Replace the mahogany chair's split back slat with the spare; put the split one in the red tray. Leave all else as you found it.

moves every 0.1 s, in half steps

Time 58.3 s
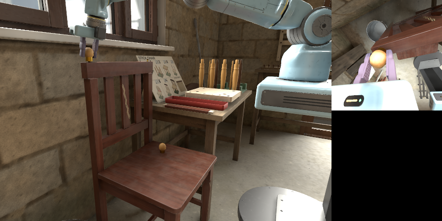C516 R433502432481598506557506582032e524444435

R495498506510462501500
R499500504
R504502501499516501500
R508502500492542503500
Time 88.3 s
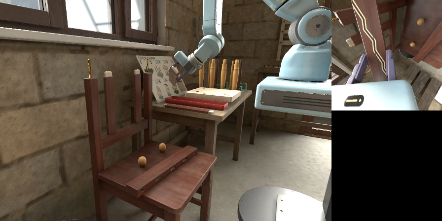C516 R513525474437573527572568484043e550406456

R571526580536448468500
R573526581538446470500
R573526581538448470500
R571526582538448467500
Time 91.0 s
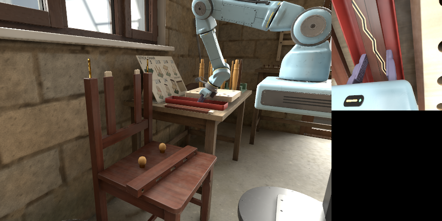C516 R547562522457587525550500587043e540445486

hold
hold
R501504501500500500510
R502500504500500500509
R503492505
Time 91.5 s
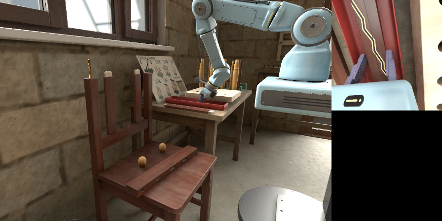C516 R547562522456587525550501587051e540445487

R502478504
R501460501
R500448497500500500510
R495454482
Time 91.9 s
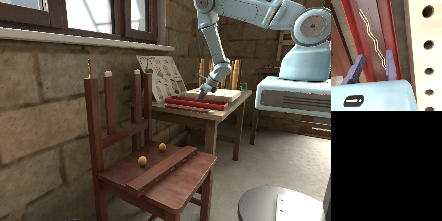C516 R547554523456586525550501587053e542437485

R488468462
R480482439
R473494422
R470500414
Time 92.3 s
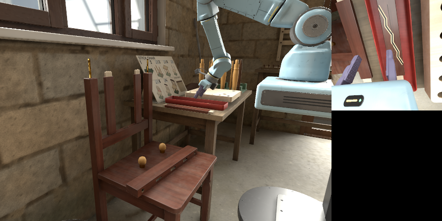C516 R543550511456587525550501587062e539432474

R473502419
R481504437
R486504455
R493502478
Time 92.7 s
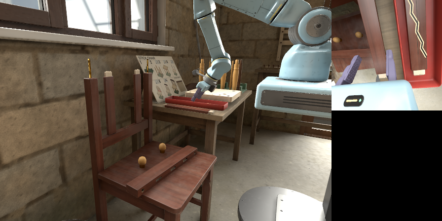C516 R539550497457587525550500587062e534432463

hold
hold
hold
hold
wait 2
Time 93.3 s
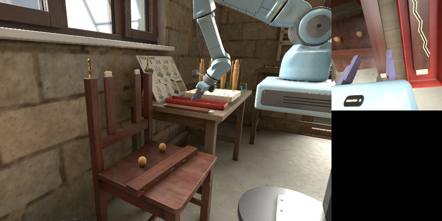C516 R539550496457587525550500587062e534432462

R495520503500500500496
R490538505500502500492
R486546506
R485542505
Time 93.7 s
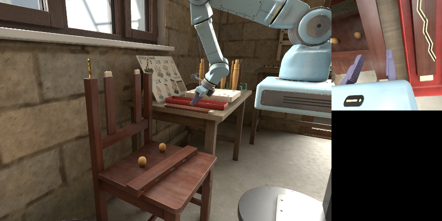C516 R537557497457587525551500586054e531438463

R485538505
R486528504500500500495
R489516501
R494506497
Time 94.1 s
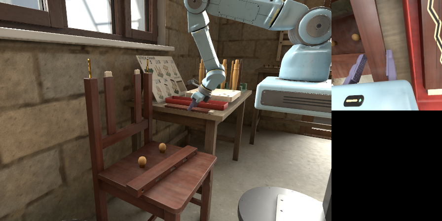C516 R534563498457587525551500586049e529445463

hold
hold
R500498500500500500460
R500498500500500500460
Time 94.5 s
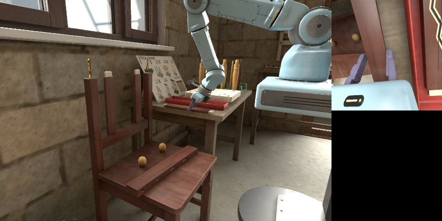C516 R534563497457587525551500586044e529445463

R499500499500500500460
R499500499500500500490
R500500500500500500490
R501500501500500500490
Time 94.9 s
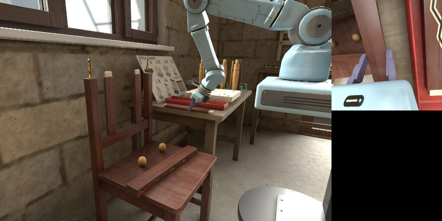C516 R533563497457587525551500586043e529445462

hold
hold
hold
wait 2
R499472499
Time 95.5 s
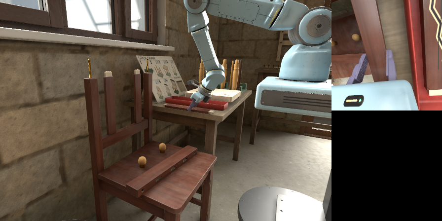C516 R534563497457587525551500586043e529445463

R497442497e522436493
R488416487496508504500
R473408476492518509500
R452416457485532516500
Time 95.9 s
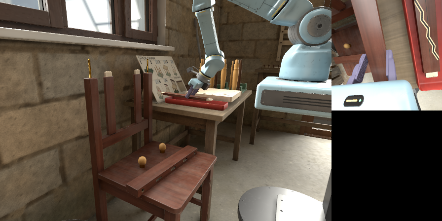C516 R529545493455586526559506581043e535427458

R439430445477544523500
R435446434469554529500
R437456430462560533500
R441466431457564536500
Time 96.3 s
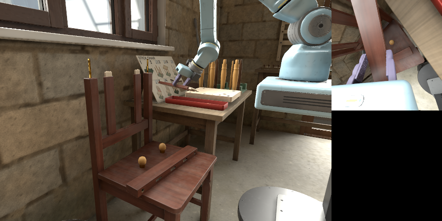C516 R516533479448581526581538544043e543412451

R444470437454564539500
R445470438454564539500
R447470436454564539500
R447470434455564538500e503494481
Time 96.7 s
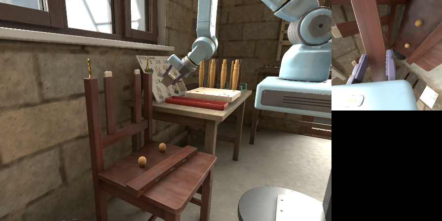C516 R504527465438574527573566486043e546408449

R447472436455564538500
R447472439454564539500
R444476445454564539500
R438488455451562540500
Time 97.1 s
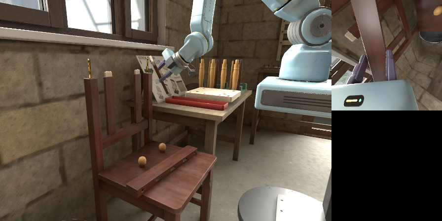C516 R492522453433566534533568435043e545408443

R432500471450558541500
R424516492449556543500
R417528506446554546500e460564536
R410538519446552546500e458578551
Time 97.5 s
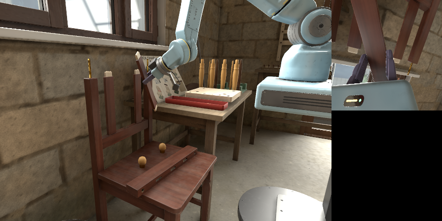C516 R475526451429558539481538410043e538418446

R408542531449548545500
R409540536457538539500
R412534542469526529500
R428524538480516517500
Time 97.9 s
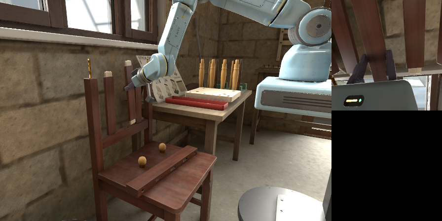C516 R455534459426551543452503412043e530435455

R451514528491508508500
R475504516e496518513
R492502506e499508510
Re500500503
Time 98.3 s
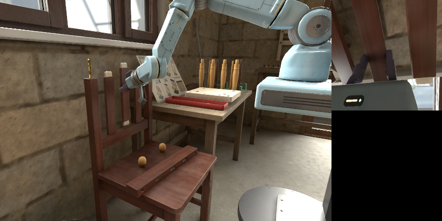C516 R451536462426551543450500413043e529440458

hold
hold
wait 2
R501500499
R501504499500500503500
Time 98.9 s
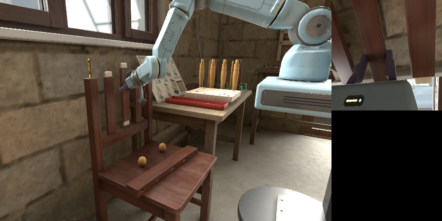C516 R451536462425551543450500413043e529440458

R500508500
R500512500
R500510500
R500510500
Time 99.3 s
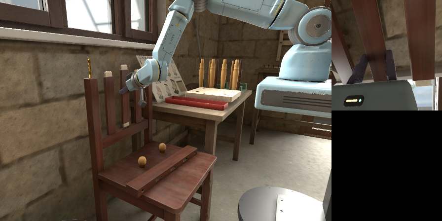C516 R451538462425550543450500413043e528442458

R500510500
R500510500
R500508500
R500510500
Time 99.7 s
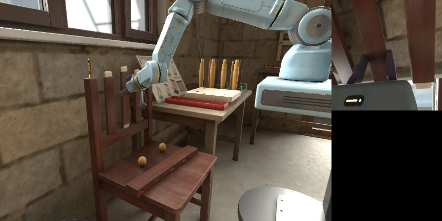C516 R451540462425550543450500413043e528444458

R500510500
R500500500
hold
hold
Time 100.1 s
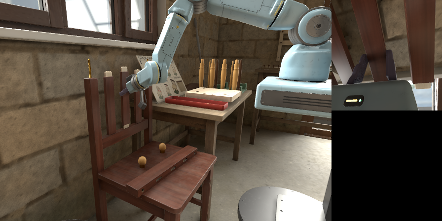C516 R451540462425550543450500413043e528444457

hold
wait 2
R500510500
R500520500
R500526500
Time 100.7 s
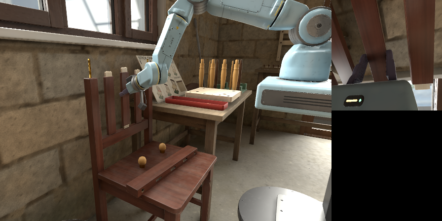C516 R451541461425550543450500413043e527445457

R499528501
R500528503
R500528503
R501528501
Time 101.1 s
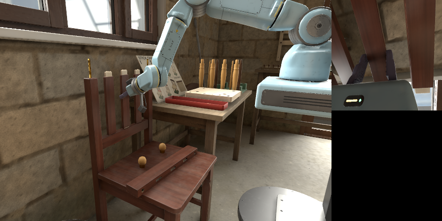C516 R451543462425549543450500413043e526447457

R501526501
R501524501
hold
hold
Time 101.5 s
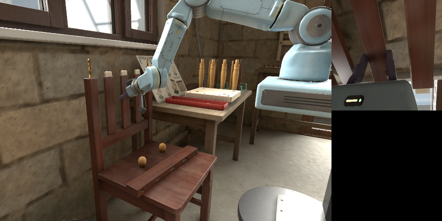C516 R451544462424548544450501413043e526448457

R501514499
R501506499
R501500499
R501496499
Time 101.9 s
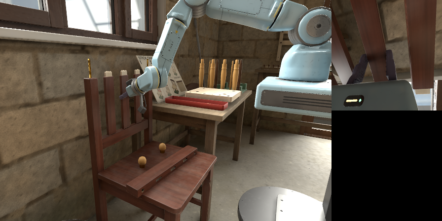C516 R451544462424549543450500413043e526448457

hold
hold
R503498497499500499510
R501498496499500499517
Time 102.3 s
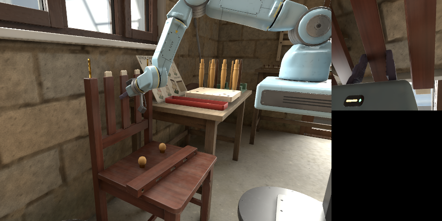C516 R451543462425549543450500413047e526447457

R502498491
R505498486
R520486478
R535476470500498497512
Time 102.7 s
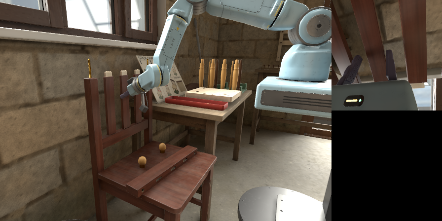C516 R454541458425550543451500413062e527445455

R537488461501488490500e510468495
R533510454503478481500e507480498
R536524444507466471500e505482491
R544530430508458464500e503480481
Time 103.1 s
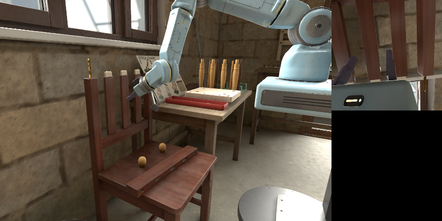C516 R462543447427561530469510405072e528439454

R550538426508456461500e501482474
R548546428508454461500e497492468
R545554428509454460500e492502461
R544560430509456460500
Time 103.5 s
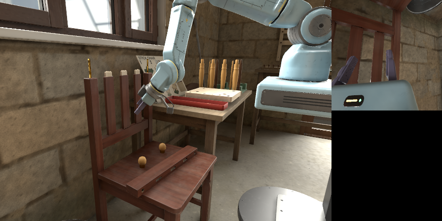C516 R472554431441580512507520402072e528437447

R541568432508456461500
R543576434508454461500
R539582438508456461500
R536588441506458463500
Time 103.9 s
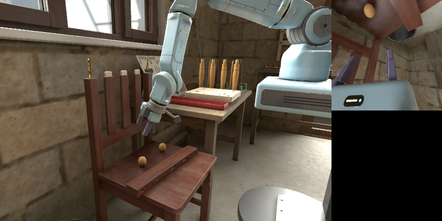C516 R481571417464593500544517412072e524444431

R531590444507460466500
R530592449508460467500
R530592449508462467500
R528586453508464467500
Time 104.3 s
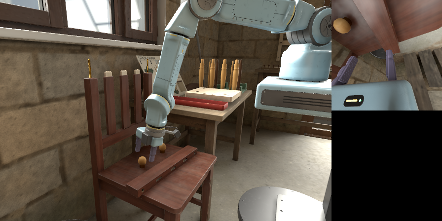C516 R488591406489599498571507430072e523461409

R523568462507470474500
R518548473505480483500
R509524490502490491500
hold
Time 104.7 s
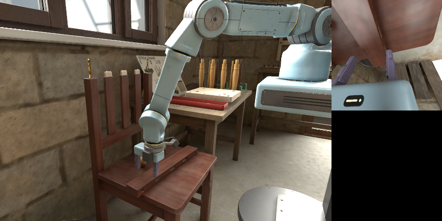C516 R491599402500600501580500441072e525474398

R500500500
hold
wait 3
R496516499
R493534499
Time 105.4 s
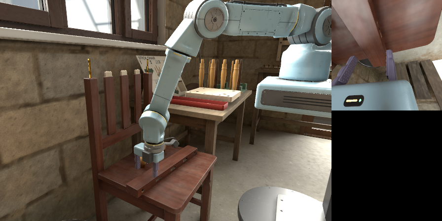C516 R491600401500600501580501440072e525475398

R493544499
R494542500
R496536502
R495528503500502500489
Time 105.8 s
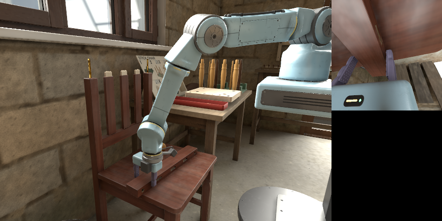C516 R489609402500600501580500440072e526485399

R495516503
R496506504e501506501
Re500504497
hold
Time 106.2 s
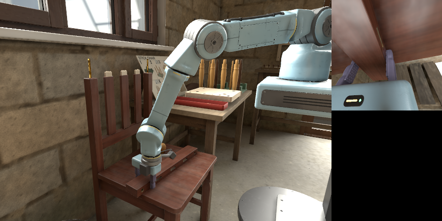C516 R488611402500600501580500440061e526488399

R499500499
R499500499499498501460
R500500500499498501460
R499500501500500500460
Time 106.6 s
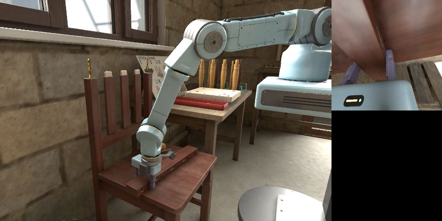C516 R488611402500600500580500440055e526488399

R499500501501500499490
R499500501500500500490
R500500500500500500490
hold
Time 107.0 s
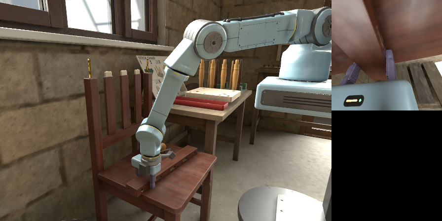C516 R488611402500600500580500440055e526488399

R500500500
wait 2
R500496500505500510500
R501494499511500518500
R503492497517496526500
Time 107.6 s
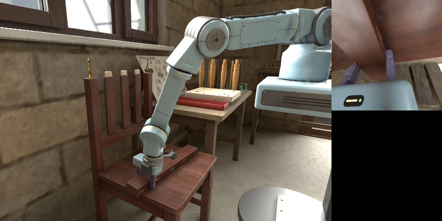C516 R488611402492600505580510440055e526486397

R504490496519494530500
R507490493520494531500
R507490493522492530500
R507490495523494531500
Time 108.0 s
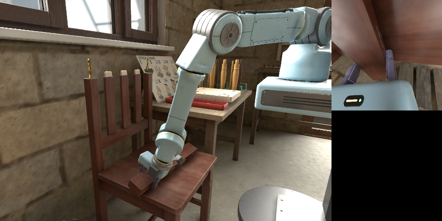C516 R489609401468593517577536447055e531484386

R507492498523496531500
R508494497523496531500e562536413
R508490497524496530500e570544412
R505476497526498531500e579544412
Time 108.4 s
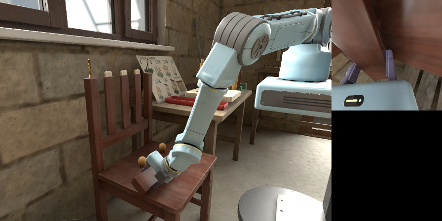C516 R491607400447579529566561456054e542490370

R503462500526498531500e587540414
R495438506523498528500e573518431
R485416514520500526500e555492447
R477400520515500519500
